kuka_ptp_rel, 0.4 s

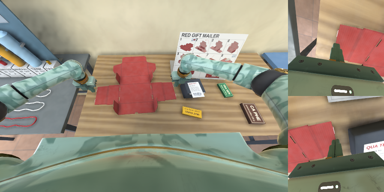R joints 69 40 -89 84 94 -85 69, 497 -237 53, 3 0 -100, 6 -100 0, 0. L joints 54 53 -70 90 91 -90 65, 466 334 54, 3 0 -100, 5 -100 0, 0. Torso joints 373. Base. Camera 118 -2 610, 47 -1 -88, -3 -100 0

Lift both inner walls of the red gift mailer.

R: PTP_REL {A1 -4.49, A2 -1.16, A3 0.06, A4 -5.11, A5 -3.58, A6 5.11, A7 -4.77}
R: GRIP(5.0)
L: PTP_REL {A1 -4.00, A2 -1.68, A3 -0.16, A4 -5.51, A5 -3.66, A6 5.78, A7 -5.28}
